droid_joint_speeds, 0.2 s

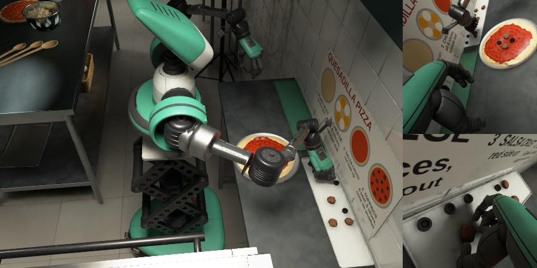R joints 86 35 -100 86 52 -91 118, 560 -209 10, 0 2 -100, 49 -87 -1, 26, tips 16 19 106, 16 75 107, 7 44 74, -10 40 66, -21 39 60. L joints 114 89 -89 138 108 -67 -3, 330 190 236, 1 1 -100, -59 81 0, 62, tips 15 -8 124, 24 -85 125, 6 -86 125, -9 -40 66, -21 -39 59. Torso joints 309. Base. Camera 32 -1015 1162, 6 68 -73, 100 -9 -1

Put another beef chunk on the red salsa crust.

[-0.04, -0.02, -0.01, -0.03, -0.03, 0.03, 0.02, 0.73, 0.000, 0.000, 0.000, 0.000, 0.000, 0.000, 0.000, 0.000, 0.000, 0.000, 0.000, 0.000, 0.000, 0.000, 0.000, 0.00, 0.00, 0.00, 0.00, 0.00, 0.00, 0.00, 0.35, 0.000, 0.000, 0.000, 0.000, 0.000, 0.000, 0.000, 0.000, 0.000, 0.000, 0.000, 0.000, 0.000, 0.000, 0.000, 0.000, 0.000, 0.000, 0.00]
